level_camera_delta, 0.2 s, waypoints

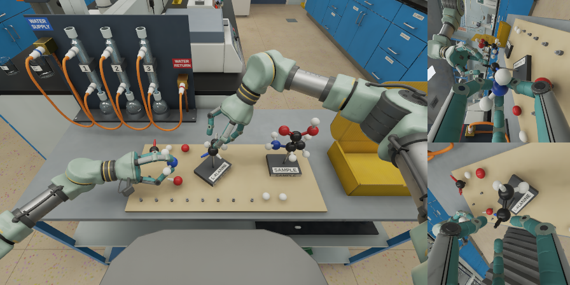R 13 450 416, -47 86 -17, 70 25 -67, 49, tips 0 -32 147, 28 16 147, -28 16 147. L -134 499 361, 96 11 26, 9 74 -67, 24, tips 0 21 144, 13 -12 144, -19 -10 146. Base. Head 0 48. Camera 1386, 0 75 66, 100 0 0

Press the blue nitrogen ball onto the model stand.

R500500500500500500499t500500500i500500500m500500500 L493507501466488486498t501468478i468524470m540522466 B500500500
